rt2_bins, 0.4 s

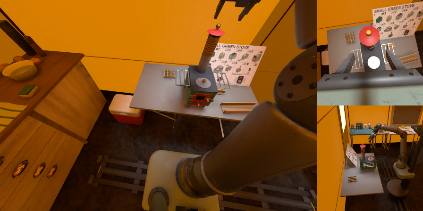R 561 -41 523, 54 -4 -84, -7 -100 0, 80. Base. Camera 4 159 668, 56 8 -82, 13 -99 0

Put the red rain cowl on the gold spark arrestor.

1 128 128 128 128 128 128 69 128 128 128
